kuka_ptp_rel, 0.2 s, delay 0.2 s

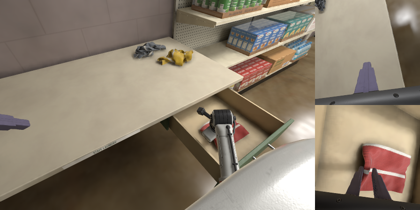R joints 2 -3 35 106 -15 -84 -40, 362 -508 700, 19 -38 -91, 1 -92 39, 26. L joints 61 38 -45 101 66 -85 -46, 574 137 989, 41 -37 -84, -90 -1 -43, 0. Torso joints 357. Base. Head -32 44. Camera 140 -43 1330, 61 -38 -70, -53 -85 0

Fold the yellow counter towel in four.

R: PTP_REL {A1 0.69, A2 -0.17, A3 -0.48, A4 3.03, A5 -0.01, A6 -3.95, A7 -0.24}
L: PTP_REL {A1 0.07, A2 -0.03, A3 0.01, A4 -0.03, A5 0.03, A6 -0.06, A7 0.01}
L: GRIP(0.2)
